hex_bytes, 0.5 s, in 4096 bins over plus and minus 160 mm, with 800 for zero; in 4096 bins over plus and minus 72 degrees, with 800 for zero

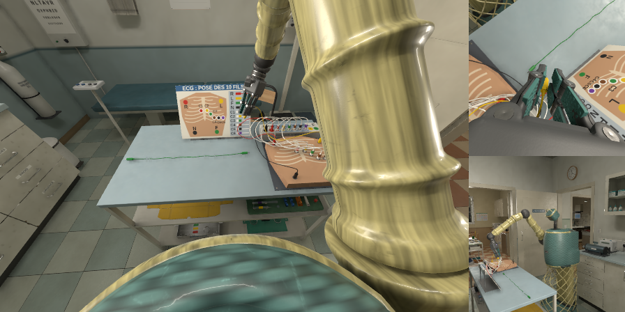R 51 396 662, -31 92 -24, -62 -1 78, 14. Base. Head -8 47. Camera 1452, 0 73 68, 100 0 0

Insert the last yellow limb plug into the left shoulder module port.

5CD64C6948BF6254B8FF8800800800800800
